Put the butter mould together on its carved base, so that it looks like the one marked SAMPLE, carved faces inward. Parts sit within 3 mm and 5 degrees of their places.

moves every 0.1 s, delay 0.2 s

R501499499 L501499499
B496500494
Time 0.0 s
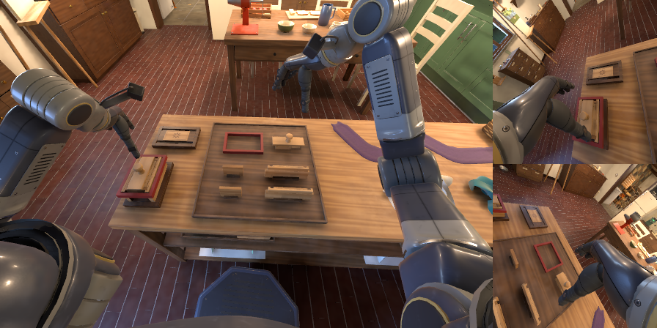C553 R530572363494600501444496583096t515488623i521606624m504606625r487607622l472604602e584579303 L420591340504600505548502412096t515512623i521394624m504394625r487393622l472396602e381580269

B488499479
R501499497 B478499462
B471499451
B470499450
L500499498 B475499459
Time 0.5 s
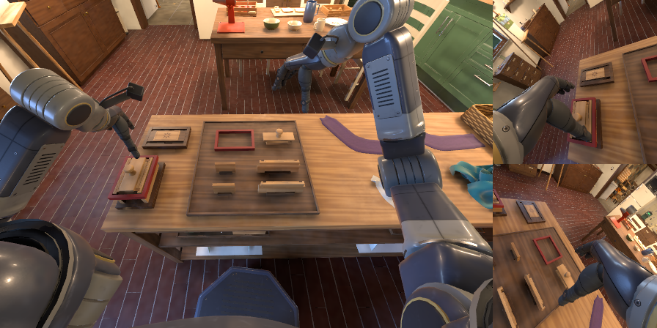C554 R530572362494600501444496583096t515488623i521606624m504606625r487607622l472604602e584578302 L421590339504600505548502412096t515512623i521394624m504394625r487393622l472396602e380580268

B486500476
hold
hold
hold
hold
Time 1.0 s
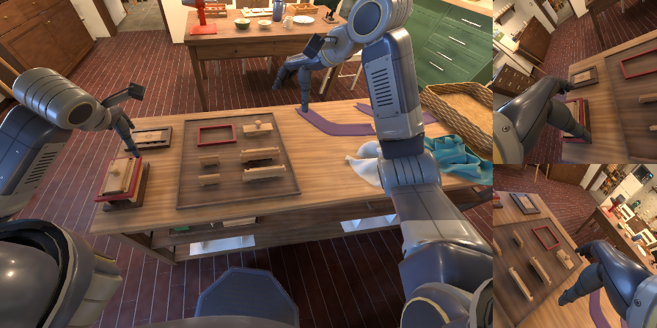C553 R530572363494600501444496583096t515488623i521606624m504606625r487607622l472604602e584579303 L421591340504600505548502412096t515512623i521394624m504394625r487393622l472396602e381580269

hold
hold
hold
hold
hold
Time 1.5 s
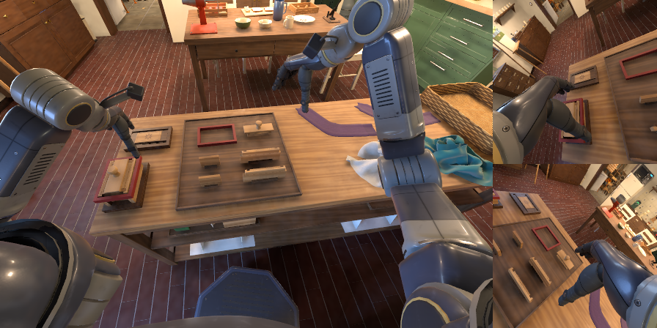C553 R530571363494600501444496583096t515488623i521606624m504606625r487607622l472604602e584579304 L420590340504600505548502412096t515512623i521394624m504394625r487393622l472396602e380580269

hold
R501497498 L501496498
R501490498e500491500 L501490498e500491501
R501482499e500483500 L501483499e500483501
R501477499e499478501 L500477499e500478502
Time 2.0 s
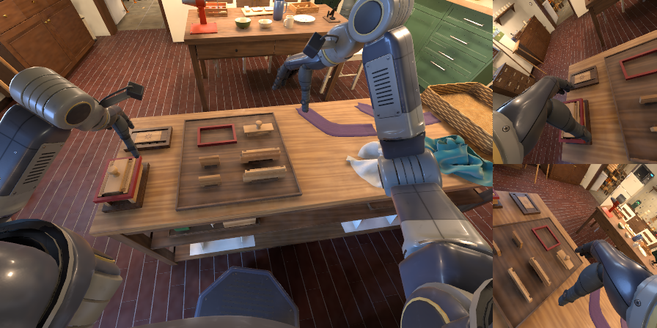C553 R530571363494600501444496583096t515488623i521606624m504606625r487607622l472604602e584578303 L421590340504600505548502412096t515512623i521394624m504394625r487393622l472396602e380579269

R501476498e499478501 L500475499e500478503
R500477499e499478501 L501476499e500478503
R500480499e500480500 L501479499e500480501
R501486499e500485498 L501485499e501484498
Re501493498 Le501492498
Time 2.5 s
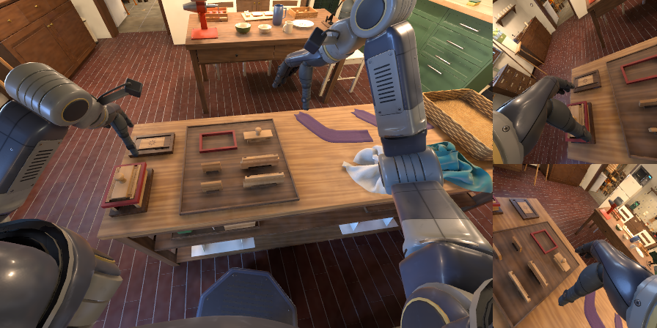C553 R530570363494600501444496583096t515488623i521606624m504606625r487607622l472604602e584577304 L420589340504600505548502412096t515512623i521394624m504394625r487393622l472396602e380579270

hold
hold
hold
hold
R493497500502499501500 L505501499500505501500t500495501i500504501m500505500r500505500l500503502e497494497
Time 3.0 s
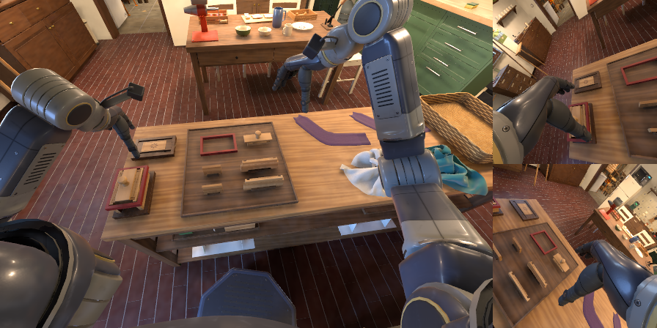C553 R530572363494600501444496583096t515488623i521606624m504606625r487607622l472604602e584578303 L420590340504600505548502412096t515512623i521394624m504394625r487393622l472396602e381580269

R484495503503497501500 L510504499500510502500t500489501i500512501m500512500r500512500l500509505e495489494
R476493506505496501500 L515506499500515503500t500488501i500513501m500512500r500512500e497494495
R470492508506495501500 L519508500499520503500t500487500i500511500m500512500r500512500l501509504e500503498
R462491510508493502500 L524511500499525504500t500488500i500511500m500512500r500512500l501510503e502507500
R456491512509492503500 L528513500499528505500t500488500i500511500m500512500r500512500l501510502e504509504
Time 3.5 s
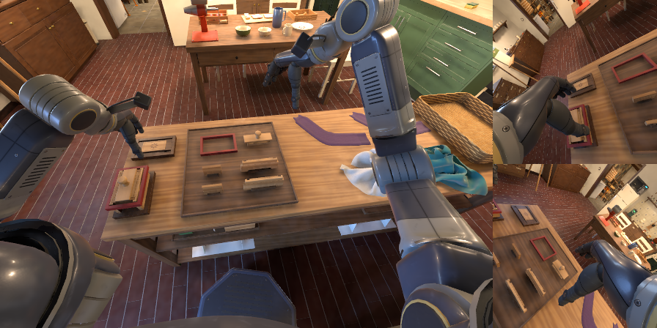C553 R520569366492599507439490579096t515488623i521606624m504606625r487607622l472604602e579577306 L426594340501600503528503404076t515499624i521408626m504407625r488407622l472405607e379578267

R454489512509492503500 L530513500500530505500t500487500i500511500m500512500r500512500l500512501e506514505
R453488512510492503500 L530513500501531505500t500489500i500511500m500512500r500512500l500512500
R453489512510492503500 L530514499501531505500t500490500i500511500m500511500r500511500l500511500
R453489512510492503500 L530514499502530505500t500497500i500506500m500505500r500505500l500504500
R453489513510491503500 L530514500502530505500t500498500i500504500m500504500r500503500l500503500
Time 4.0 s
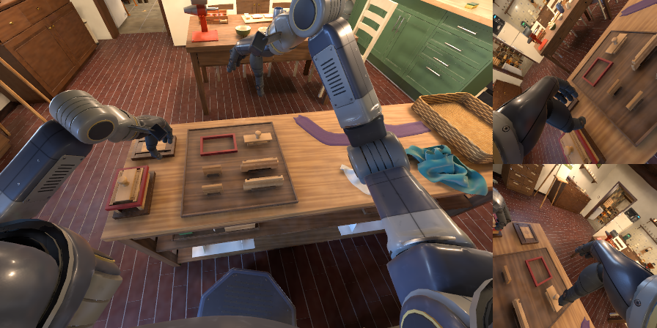C553 R494564374485597521429474565096t515488623i521606624m504606625r487607622l472604602e565573310 L442601341493600505471502404039t515481624i521426626m504426625r488426622l473424609e382583269

R453489513510491503500 L529513500503531504500t500501500m500501500e505504508
R454489513510492504500 L529513499504531504500t500495499i500505499m500502499e505504508
R454489513510492504500 L529514498504531504500t500497500i500501500m500501500r500501500e506505510
R455489512510492503500 L529514499504531503500t500495499i500502499m500502499e507505512
R458490511509493503500 L528514499505531503500t500500501i500498500m500500501e508505513
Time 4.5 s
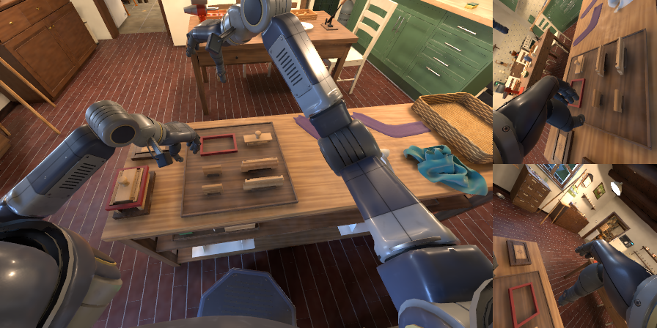C553 R467558382475590535421460547096t515488623i521606624m504606625r487607622l472604602e548567312 L458609341490598515423502437030t515476624i521432625m504430625r488429622l473427609e385586274

R466491509508494503500 L528514499505531502500t500501500e509505514
R474493507506495502500 L529514499505531501500e511506516
R483495505504497502500 L529514499506530501500e513506518
R489496502503498501500 L528514499506530501500e514506519
R494497501502499501500 L528514500506531500500e516506520
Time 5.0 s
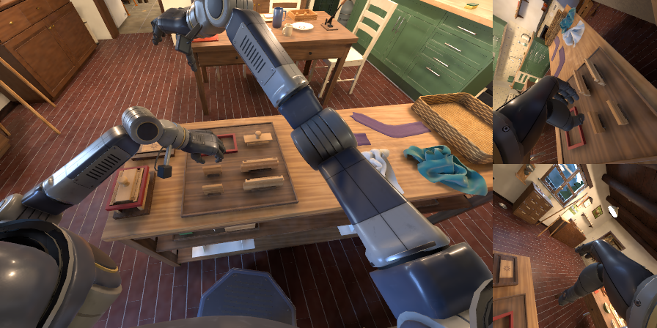C553 R449554388468585542419453534096t515488623i521606624m504606625r487607622l472604602e534560310 L473618342499596528401502490031t515477624i521430625m504430626r488430622l473427609e390589282

R496498500502499501500 L528514500506531499500e518506521
R498499500 L527514500506531498500e520505522
R499498499 L527513500505531498500
L527513501505531497500
L527514501505531497500
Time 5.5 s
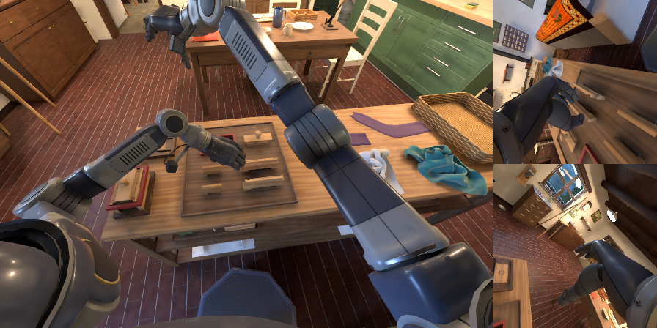C553 R446553389467584544418451531096t515488623i521606624m504606625r487607622l472604602e532558310 L489625343519593533412502547031t515477624i521430625m504430626r488430622l473427609e400592294

L527514501505531496500
L527514501504531496500e533497526
R501500498 L527514502504530496500e535494526
L525512502503527496500e537494523
L521510501502523496500e534494518
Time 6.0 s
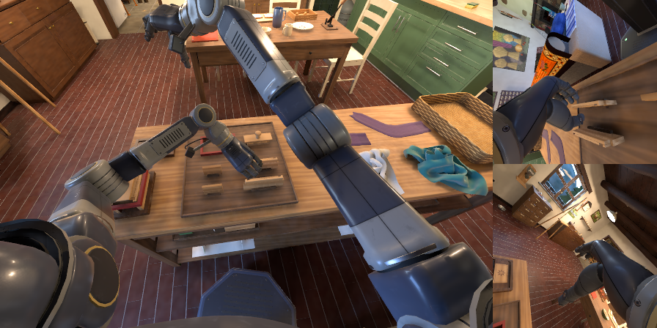C553 R446553389467584544418451531096t515488623i521606624m504606625r487607622l472604602e532558310 L504633344542588521453501588031t515477624i521430625m504430626r488430622l473427609e417591307

L516507500502518497500
L512505500502512498500
L508503500501508499500
L505502500501505499500
L503501500501503499500
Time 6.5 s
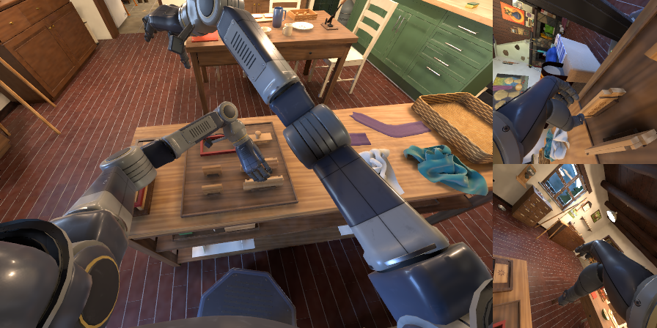C553 R446553389467584544418451531096t515488623i521606624m504606625r487607622l472604602e531558309 L512637344552585509482501598031t515477624i521430625m504430626r488430622l473427609e431589314

L502501499501502500500
hold
L501500499500501500500
hold
hold
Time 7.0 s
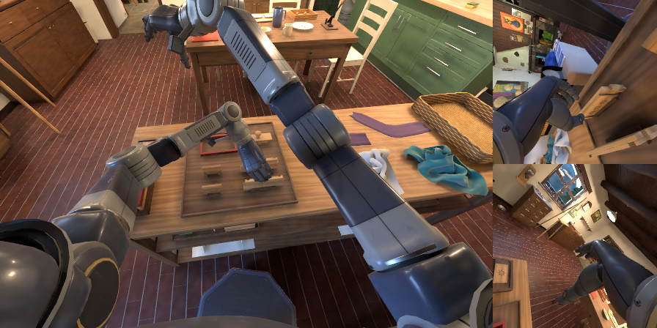C553 R446553389467584544418451531096t515488623i521606624m504606625r487607622l472604602e531558309 L513638344553585507486500599031t515477624i521430625m504430626r488430622l473427609e433589314

hold
hold
R502498497 L501499498
R502498496 L501499497
R502499497
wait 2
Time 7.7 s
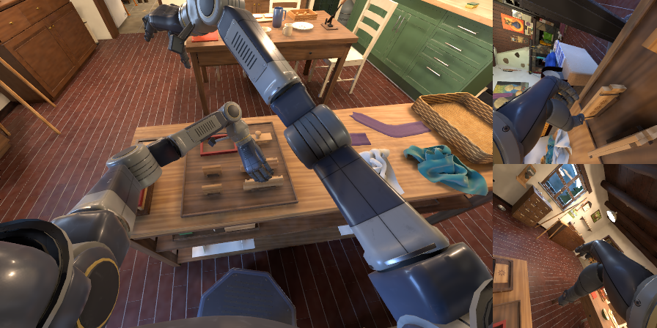C553 R446553388467584544418451531096t515488623i521606624m504606625r487607622l472604602e532559310 L514638344553585507486500599031t515477624i521430625m504430626r488430622l473427609e433589314

L502505500500500501500
L504512500
L505516500
L505517500
L504515500
L503513499
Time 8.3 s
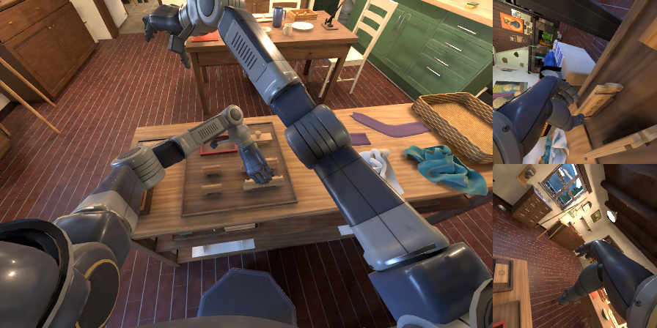C553 R446553388467584544418451531096t515488623i521606624m504606625r487607622l472604602e532559310 L515644344552585507486500599031t515477624i521430625m504430626r488430622l473427609e436591314

L503510499
L502507499
L502504499
L502502499
L501501499
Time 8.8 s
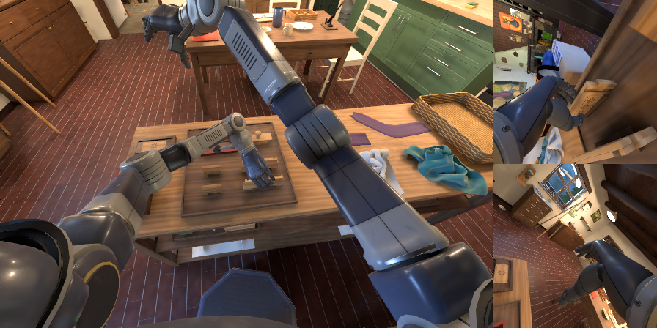C553 R446553388467584544418451531096t515488623i521606624m504606625r487607622l472604602e532559310 L516650345552585507486500599031t515477624i521430625m504430626r488430622l473427609e439593314

hold
hold
hold
Lt500492501i501504501m499504501
Lt501486499i501509498m500509497
Lt501485498i501509498m500509497
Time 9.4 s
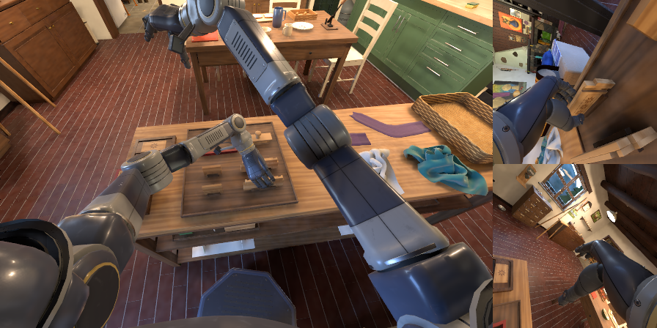C553 R446553388467584544418451531096t515488623i521606624m504606625r487607622l472604602e532559310 L516650345552585507486500599029t515475624i521431625m504431626r488430622l473427609e439593314

Lt502483496i500509497m501509496
Lt503485496i499509497m500508496
Lt502484495m500508496
Lt502482493
Lt501482493
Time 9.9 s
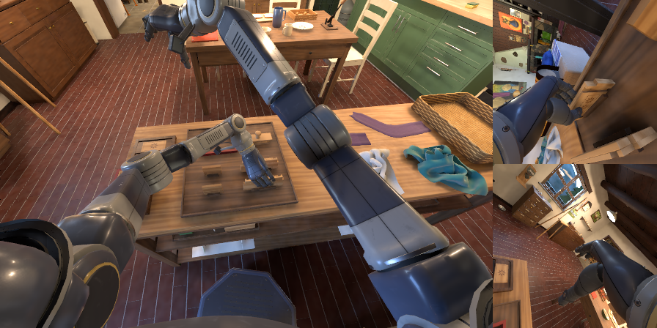C553 R446553388467584544418451531096t515488623i521606624m504606625r487607622l472604602e532559310 L516650345552585507486500599007t517462624i522439624m504440623r488430622l473427609e439593314

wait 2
L500493499e499495503
L500488499e497493503
L500485499e497493503
L501484498
L501486498
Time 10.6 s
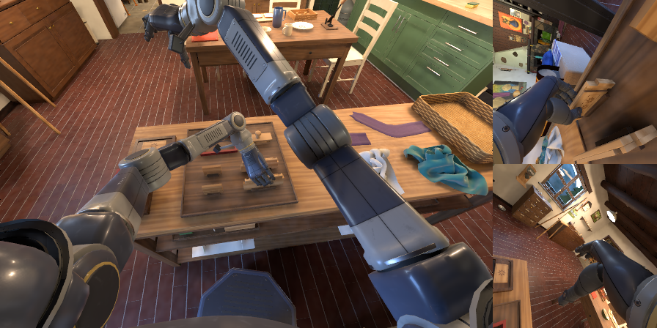C553 R446553388467584544418451531096t515488623i521606624m504606625r487607622l472604602e532559310 L516647345552585507486500599007t516461623i522439624m503440623r488430622l473427609e437591314

L501490499
L500493499
L500495499
hold
hold
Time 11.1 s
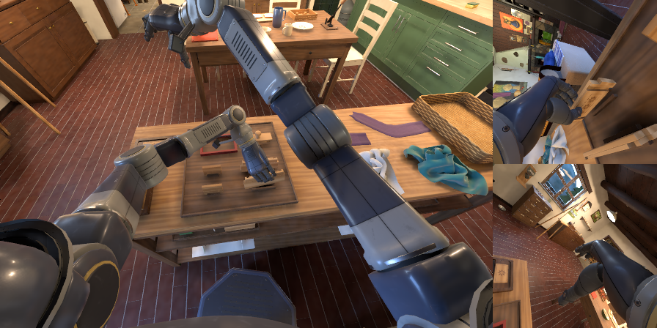C553 R446553388467584544418451531096t515488623i521606624m504606625r487607622l472604602e532559310 L516642345552585507486500599007t516461623i522439624m503440623r488430622l473427609e436589315

hold
L501491498
L500482499500499500500
L495474501500496500500
L489470503500492501500e483490500
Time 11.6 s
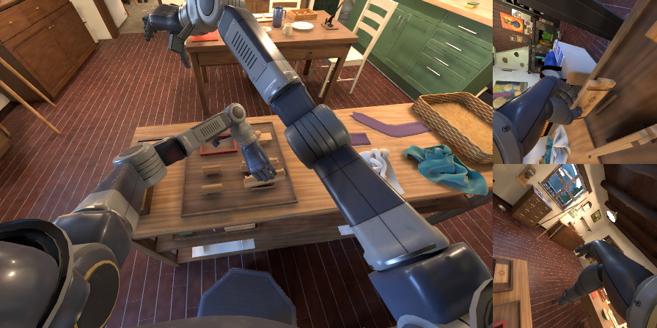C553 R446553388467584544418451531096t515488623i521606624m504606625r487607622l472604602e532559309 L516638345552585507486500599007t516461623i522439624m503440623r488430622l473427609e435588315

L477472509500484501500e470493494
L466479514499476500500e460500486
L459488516499471500500e457506479
L457496517499470501500e460509475
L457499518499469500500e465509473
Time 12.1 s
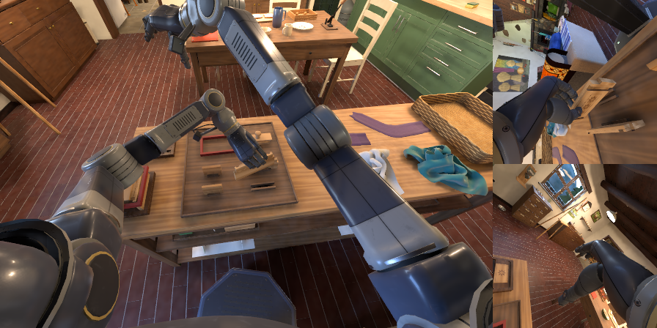C553 R446553388467584544418451531096t515488623i521606624m504606625r487607622l472604602e532559310 L502626352546586524452501588007t516461623i522439624m503440623r488430622l473427609e417587309

L458499519499469500500e469508472
L458499519499469501500e473506473
L458499519499469501500e477505474
L458499519499469500500e480504475
L458499519499469500500e482502477
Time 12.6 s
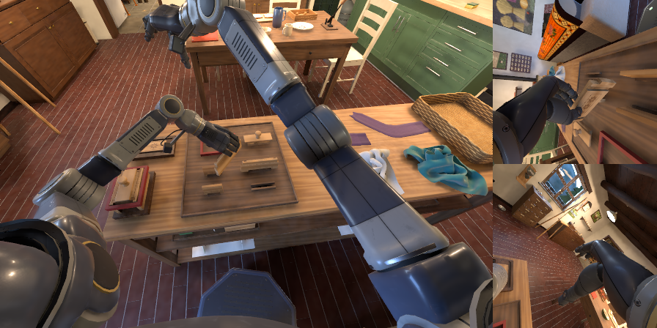C553 R446553388467584544418451531096t515488623i521606624m504606625r487607622l472604602e532559310 L477626363524587544411501546007t516461623i522439624m503440623r488430622l473427609e400591294

L458499519499469500500e485501480
L458499520499469500500e488499484
L458499520499469500500e490498487
L458498521499469499500e492497490
L458498521500469499500e494496493
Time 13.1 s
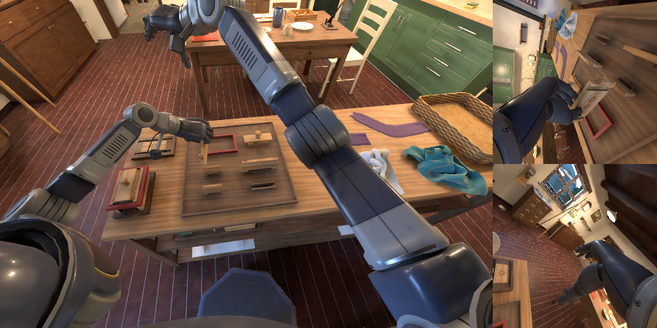C553 R446553388467584544418451531096t515488623i521606624m504606625r487607622l472604602e532559310 L452626375497588548401503488007t516461623i522439624m503440623r488430622l473427609e393591283

L458499521500468500500
L458499521499468500500
L458499521499469499500
L458498522500469499500
L457498522500469500500e505494514
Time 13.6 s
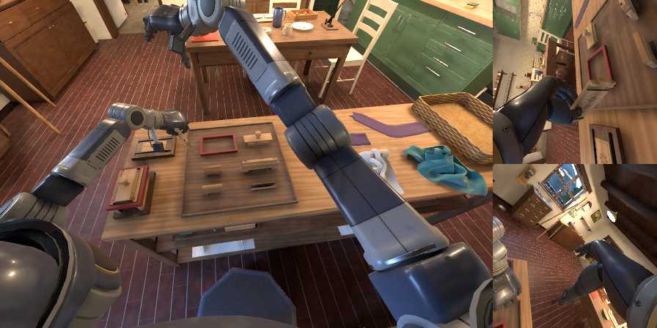C553 R446553388467584544418451531096t515488623i521606624m504606625r487607622l472604602e532559310 L427626387473589536425504434007t516461623i522439624m503440623r488430622l473427609e391590282

L457498522500469500500e507492518
L457499523500468500500e510492521
L457500523501468500500e514492525
L458503522501469500500e517492527
L464514519500473500500e521494527
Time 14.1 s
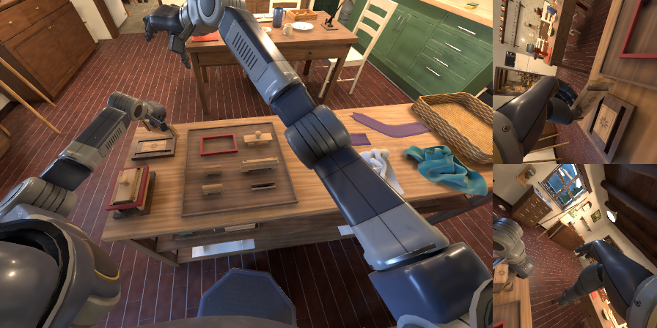C553 R446553388467584544418451531096t515488623i521606624m504606625r487607622l472604602e532559310 L402626399459590515475504403007t516461623i522439624m503440623r488430622l473427609e395586291

L472525514500479500500
L483528508501487500500
L493526503500494500500
L499520500
L502513499
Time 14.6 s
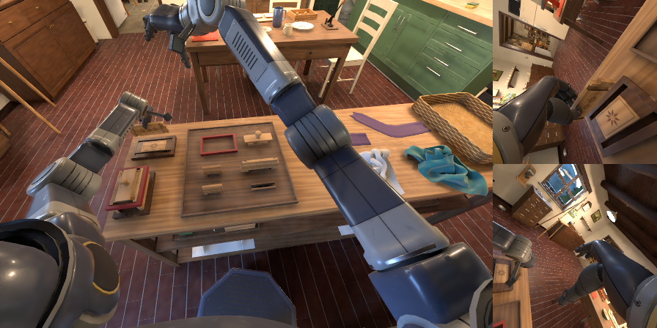C553 R446553388467584544418451531096t515488623i521606624m504606625r487607622l472604602e532559309 L388639405457590501508504400007t516461623i522439624m503440622r488430622l473427609e404586301

L501507498
L502504498501500501500
L502503498
L501501499
L501500499
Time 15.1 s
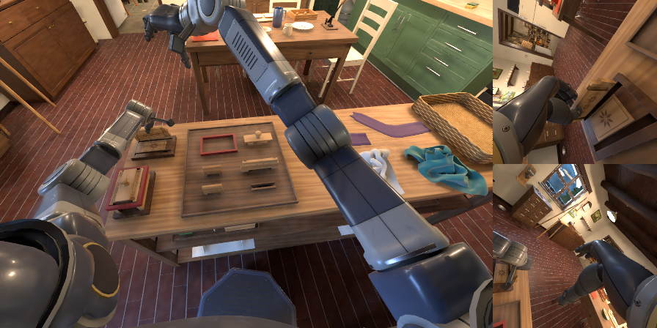C553 R446553388467584544418451531096t515488623i521606624m504606625r487607622l472604602e532559310 L388644406456590501508505400007t516461623i522439624m503440622r488430622l473427609e406588301

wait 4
L501498498
L501497498
hold
hold
hold
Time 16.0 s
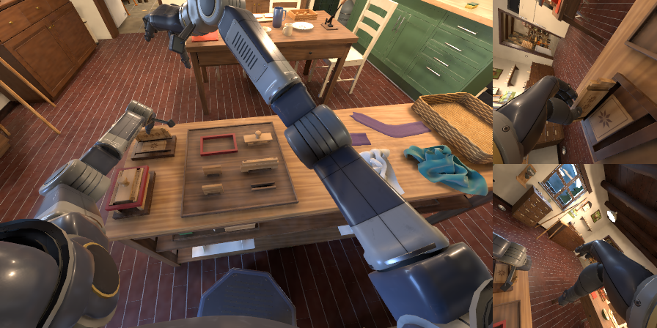C553 R446553388467584544418451531096t515488623i521606624m504606625r487607622l472604602e532559310 L388644406456590501508505400007t516461623i522439624m503440622r488430622l473427609e406588301

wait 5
L502499498
L502500497500501500500
L502501497
L502500497500501500500
L502500498
L501501498
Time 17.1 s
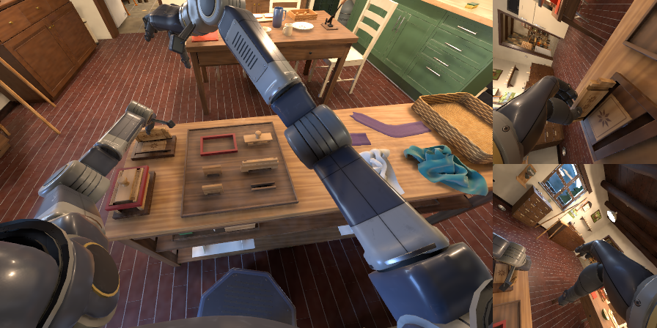C553 R446553388467584544418451531096t515488623i521606624m504606625r487607622l472604602e532559310 L389645405456590501507505400007t516461623i522439624m503440622r488430622l473427609e405589300

L501502498
hold
L501500498
L500500498
L500500498
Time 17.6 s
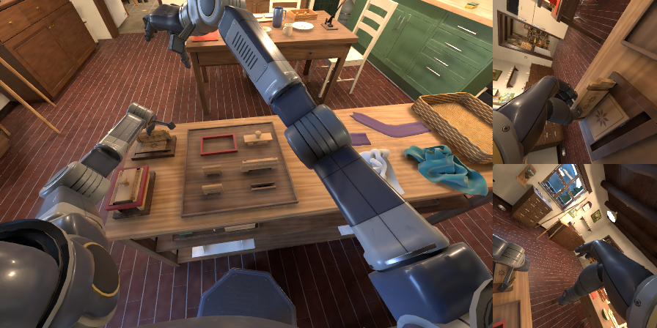C553 R446553388467584544418451531096t515488623i521606624m504606625r487607622l472604602e532559310 L389646405456590501507505400007t516461623i522439624m503440622r488430622l473427609e406589300

L500500499499500499500
L500500500497500499500
L501500501496500500500
L502500502496500501500
L502500502496500501500
